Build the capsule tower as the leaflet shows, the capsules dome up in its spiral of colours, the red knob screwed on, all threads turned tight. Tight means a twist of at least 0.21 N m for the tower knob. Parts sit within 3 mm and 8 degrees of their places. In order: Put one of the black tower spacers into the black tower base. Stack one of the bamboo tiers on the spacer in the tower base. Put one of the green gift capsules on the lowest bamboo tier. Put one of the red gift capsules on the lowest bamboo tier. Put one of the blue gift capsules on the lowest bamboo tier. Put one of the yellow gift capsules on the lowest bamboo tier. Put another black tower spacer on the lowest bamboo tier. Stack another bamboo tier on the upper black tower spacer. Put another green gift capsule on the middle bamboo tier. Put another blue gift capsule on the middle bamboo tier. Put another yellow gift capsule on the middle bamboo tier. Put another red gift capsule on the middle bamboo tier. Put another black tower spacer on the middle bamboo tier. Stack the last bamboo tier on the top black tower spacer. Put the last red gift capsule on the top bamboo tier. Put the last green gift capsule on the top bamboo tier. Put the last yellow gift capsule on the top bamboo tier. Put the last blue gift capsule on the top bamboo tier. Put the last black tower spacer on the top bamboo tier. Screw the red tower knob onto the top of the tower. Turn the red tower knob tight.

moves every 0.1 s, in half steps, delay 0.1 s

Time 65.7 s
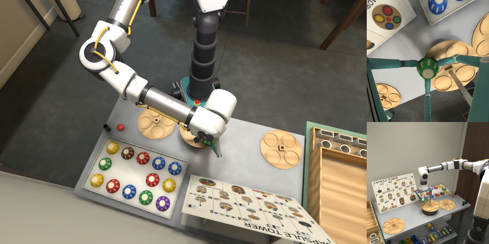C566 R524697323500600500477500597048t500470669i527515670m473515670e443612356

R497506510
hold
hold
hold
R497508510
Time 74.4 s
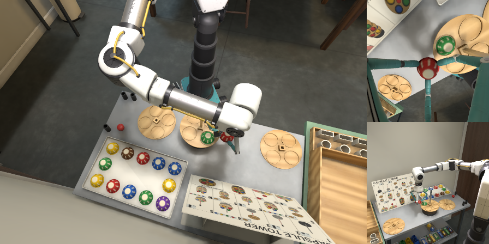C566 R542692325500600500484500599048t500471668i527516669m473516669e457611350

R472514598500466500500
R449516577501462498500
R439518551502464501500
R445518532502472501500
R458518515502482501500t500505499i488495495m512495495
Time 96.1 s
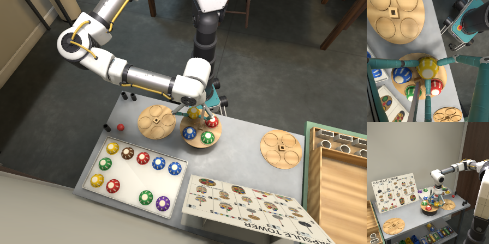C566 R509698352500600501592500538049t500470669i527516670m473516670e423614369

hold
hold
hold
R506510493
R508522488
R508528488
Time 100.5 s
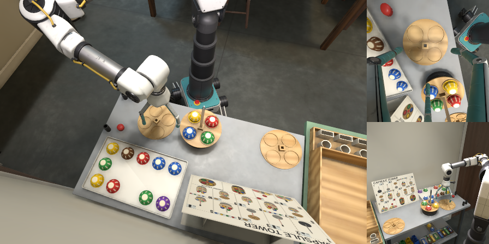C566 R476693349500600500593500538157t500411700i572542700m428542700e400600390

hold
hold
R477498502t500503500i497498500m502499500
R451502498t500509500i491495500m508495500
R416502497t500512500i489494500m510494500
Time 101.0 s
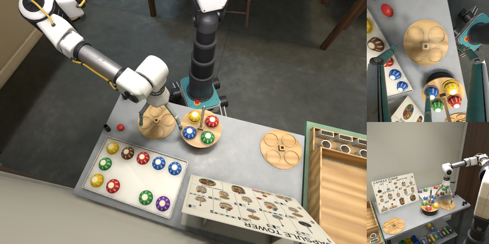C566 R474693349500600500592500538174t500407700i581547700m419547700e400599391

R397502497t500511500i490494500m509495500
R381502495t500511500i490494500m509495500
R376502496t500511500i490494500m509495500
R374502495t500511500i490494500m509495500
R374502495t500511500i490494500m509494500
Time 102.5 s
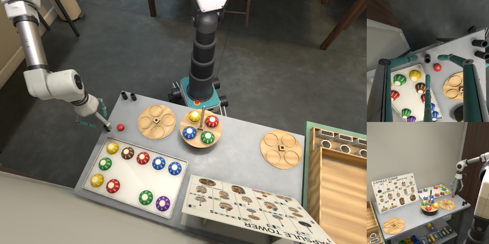C566 R410700345500600500592499539058t500466700i529517700m467519700e387582420

R501502502t500506500i496498500m511494500
Rt500505500i496498500m505497500
Ri499499500
Rt500507498i493496498m505497498
Rt500500499i499499500m502499500
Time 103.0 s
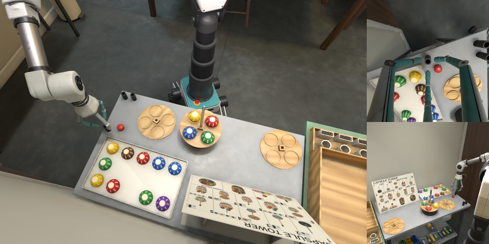C566 R410700345500600500592500539038t500476699i522512699m477514700e387582419

R503498503t500499500
R504510501t500497501
R506522502500502500500
R504530501
R504528501
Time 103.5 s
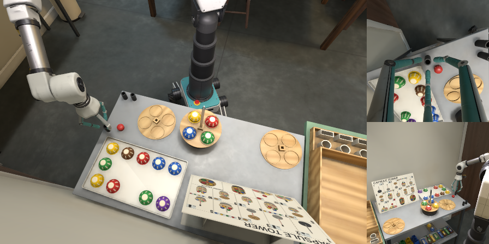C566 R411704345500600501592500538038t500475699i522512699m478513700e388584418

R501520502
R503514503
hold
R501502502
hold
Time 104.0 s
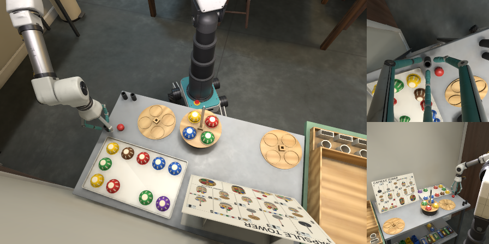C566 R411707345500600500592500538038t500475699i522512699m478513700e388585416

R501498502t500503500i498499500m503498500
Rt500505500i496498500m505497500
Rt500505500i496498500m505497500
Rt500505500i496498500m505497500
Rt500505500i496498500m505497500
Rt500505500i496498500m505497500
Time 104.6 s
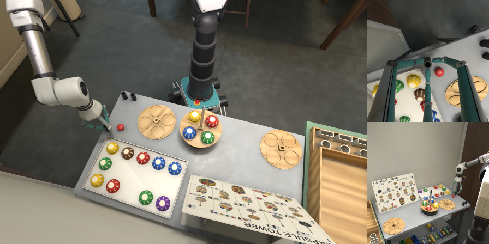C566 R411707345500600500592500538026t500481699i518510699m483510700e388585416

Rt500505500i496498500m505497500
Rt500501500i499500500m502499499
Rt500504498i494497498m507496497
Rt500508497i489493496m512493495
R501496502t500511496i486491494m515491494
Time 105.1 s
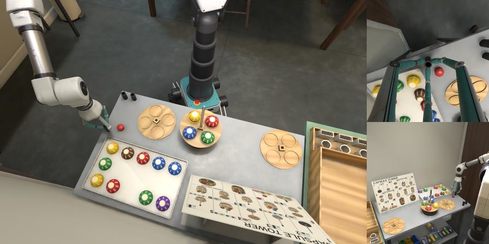C566 R411707345500600500592500538019t500484700i515509700m487508700e388585416

R501488502
R501478502
R503468503i487493495
R503466503t500507498i491495497m510494496
R503474503
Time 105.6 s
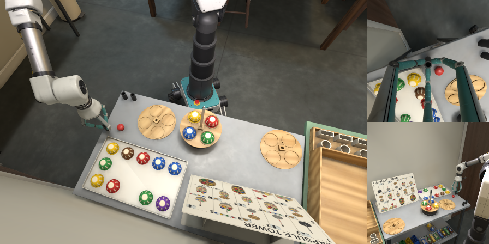C566 R411704345500600500592500538017t500485699i514508699m488507699e388583418

hold
R501494502
hold
hold
R503478503
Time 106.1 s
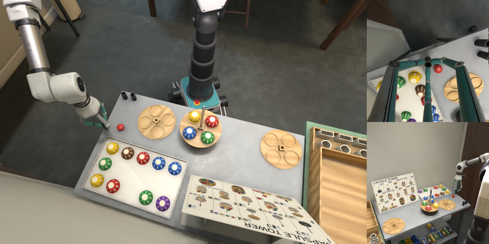C566 R411702345500600500592500538018t500485699i514508699m487507699e388583419

R510460503500498500500
R529446500500494500500
R552444498500490500500
R580440496499484502500
R602434494499480502500
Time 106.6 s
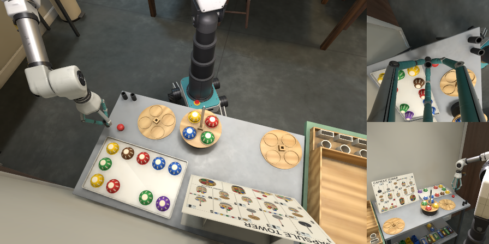C566 R416693345500600500591500542018t500485699i514508699m487507699e387581420

R616428494500478500500
R621428493502476501500
R621428493502476501500
R621430493502476501500
R621428493502476501500
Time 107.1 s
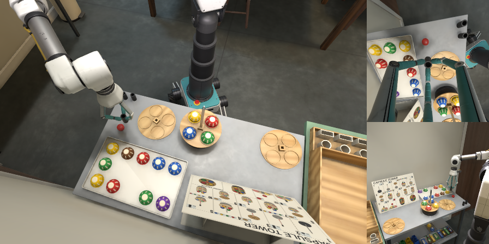C566 R441678343499600500582501557018t500485699i514508699m487507699e389584413

R623430494502476501500
R623430494501476498500
R623432494501476498500
R622430496502476501500e552522407
R623430494502476501500e559514403
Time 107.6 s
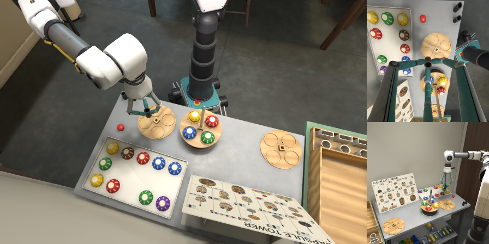C566 R467663341499600501571500571018t500485699i514508699m487507699e396592396

R623430494502476501500
R623432494500476500500
R623434494500476500500
R623436494500476500500
R618440494502476501500e588482419
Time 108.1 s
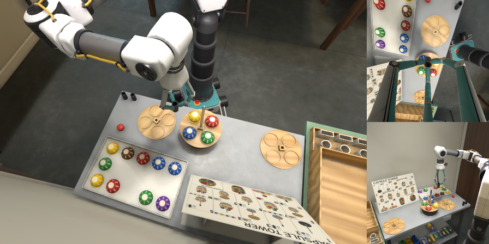C566 R496648339499600501555500584018t500485699i514508699m487507699e417594369

R609446496502478501500e584466431
R588458498500482500500e564454452
R565470500501488498500e546458470
R541484501501492498500
R525496501
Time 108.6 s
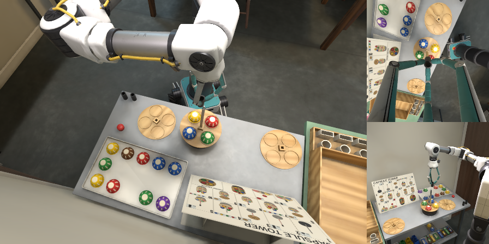C566 R514640338498600502544499590018t500485699i514508699m487507699e431587358

R515502500
hold
R503500503498500499500
hold
hold
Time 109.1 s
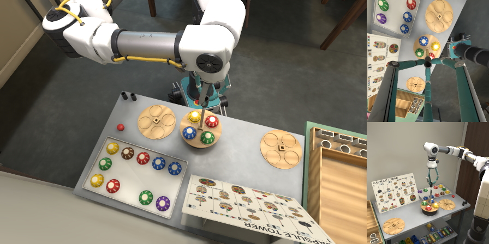C566 R516640338499600502543499590018t500485699i514508699m487507699e433586357

R501498502
Rt500506498i491493496m510495496
R501500502
R501512502
R501526502501498502500
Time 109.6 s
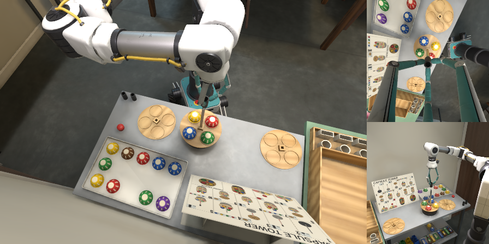C566 R516640338499600502543499590018t500485699i515507699m488507699e433586357

R501536502
R501538502t500507498i490495497m509495497
R501542502
R501548504
R501566504
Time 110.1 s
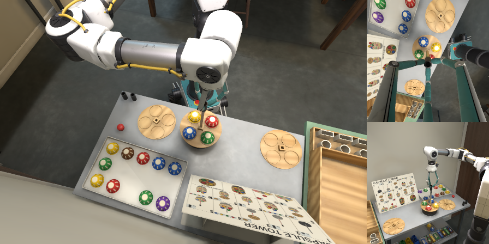C566 R516650338498600503542499591018t500485699i514508699m488507699e433591357

R501584502
R501600502
R499608502
R499608502
R499604502e493540510
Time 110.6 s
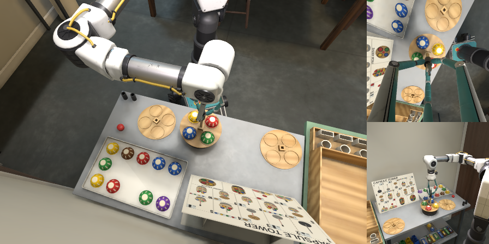C566 R516669338498600503543498590018t500485699i514508699m488508699e432598358

R501586502t500507498i490493496m510493496e496530507
R501568502i489493496e494522507
R501544502t500508498i488493496m511492496
R501528502
hold
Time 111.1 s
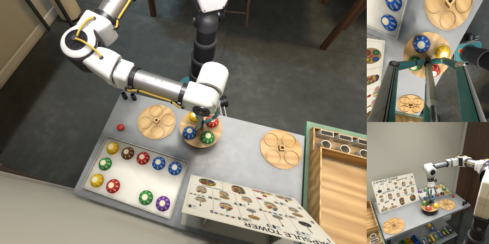C566 R516686338498600503542499591017t500485699i514508699m487507699e433605359

R501504502
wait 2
Rt500504499i495496498m506497498
Rt500501500i500500501m501500500
Rt500499500i501501500m499500500
Rt500498500i501501500m498501500
